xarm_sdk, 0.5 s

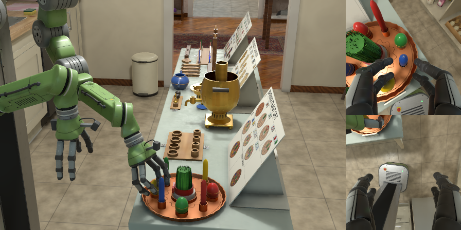R 312 -158 202, 4 6 -100, 14 -99 -5, 126, tips 18 -74 147, 18 74 147, -18 74 147, -18 -74 147. L 511 -22 74, 51 -16 -85, -30 -95 0, 44, tips 18 30 147, 18 -30 147, -18 -29 146, -18 29 146. Base. Camera 950 -1197 869, -29 87 -40, 95 31 0
right.set_servo_cartesian([312.0, -158.1, 201.6, -177.2, -2.8, 7.7])
right.set_gripper_position(850)
right.move_thumb(18.4, -73.8, 146.7)
right.move_index(18.4, 73.7, 146.7)
right.move_middle(-18.4, 73.7, 146.7)
right.move_ring(-18.4, -73.7, 146.7)
left.set_servo_cartesian([510.6, -22.0, 74.2, -179.8, -32.0, -17.7])
left.set_gripper_position(300)
left.move_thumb(18.0, 30.5, 146.7)
left.move_index(18.4, -30.0, 146.8)
left.move_middle(-18.4, -29.1, 146.3)
left.move_ring(-18.4, 29.3, 146.0)
base.move(0.0, 0.0, 0.0)

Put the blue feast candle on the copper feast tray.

right.set_servo_cartesian([312.2, -158.1, 201.6, -177.1, -2.8, 7.7])
right.move_index(18.4, 73.6, 146.7)
right.move_middle(-18.4, 73.6, 146.7)
left.set_servo_cartesian([500.1, -16.1, 106.8, -179.9, -32.0, -16.7])
left.set_gripper_position(302)
left.move_thumb(18.0, 30.6, 146.7)
left.move_index(18.4, -30.3, 146.7)
left.move_middle(-18.4, -29.7, 146.1)
left.move_ring(-18.4, 29.6, 146.0)
base.move(0.1, 0.0, 0.0)
